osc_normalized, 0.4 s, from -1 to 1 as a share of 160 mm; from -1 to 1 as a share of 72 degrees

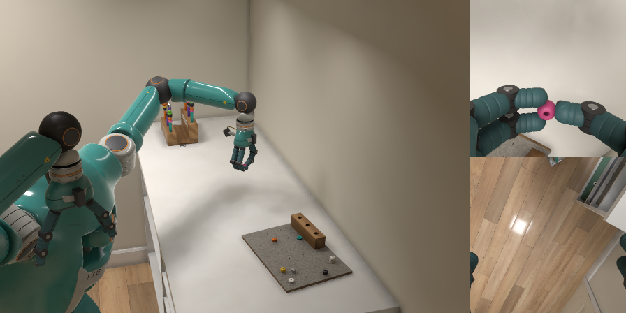R 278 -284 1166, -1 0 -100, 47 88 0, 126, tips 0 -75 146, 12 74 147, -12 74 147. L 387 544 948, 0 -1 -100, 32 95 -1, 5, tips 0 13 129, 12 -9 130, -12 -9 130. Base. Camera 828 -1040 1772, -26 87 -43, 96 29 0

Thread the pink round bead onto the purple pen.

[0.000, 0.000, 0.000, 0.000, 0.000, 0.000, -1.00, 0.000, 0.000, 0.000, 0.000, 0.000, 0.000, 0.000, 0.000, 0.000, 0.000, 0.000, 0.000, 0.000, 0.000, 0.000, 1.00, 0.000, 0.000, 0.000, 0.000, 0.000, 0.000, 0.000, 0.000, 0.000, -0.023, 0.033, 0.000]
